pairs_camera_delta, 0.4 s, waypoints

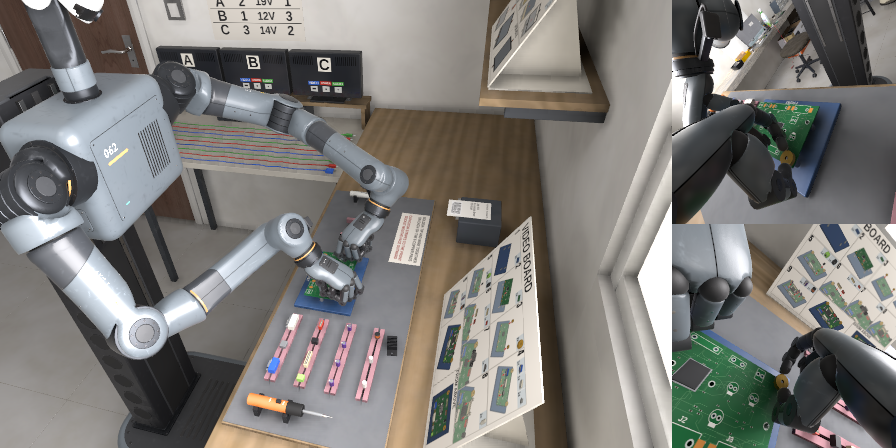R 11 175 1099, 7 79 61, 93 16 -32, 9, tips 16 28 107, 25 62 109, 6 45 67, -13 42 59. L 50 88 1206, 7 79 60, 79 -41 45, 8, tips 17 -28 107, 25 -61 109, 6 -45 64, -14 -43 57. Base. Camera 1653, -6 -79 -61

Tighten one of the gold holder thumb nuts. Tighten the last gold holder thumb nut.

R: position x=+3 y=-3 z=+1 rotation rx=-2.3 ry=-28.8 rz=-21.9 grip=+5 thumb thumb_x=+1 thumb_y=-3 thumb_z=+0 index index_x=+0 index_y=+5 index_z=+0 middle middle_x=+0 middle_y=-1 middle_z=+5 ring ring_x=+0 ring_y=-1 ring_z=+5 | L: position x=+2 y=-2 z=+2 rotation rx=-2.1 ry=-27.9 rz=-21.6 grip=+5 thumb thumb_x=+0 thumb_y=+3 thumb_z=+0 index index_x=+1 index_y=-6 index_z=+0 middle middle_x=+0 middle_y=+2 middle_z=+8 ring ring_x=+0 ring_y=+2 ring_z=+7 | base forward=+0 left=+0 turn_left=+0.0
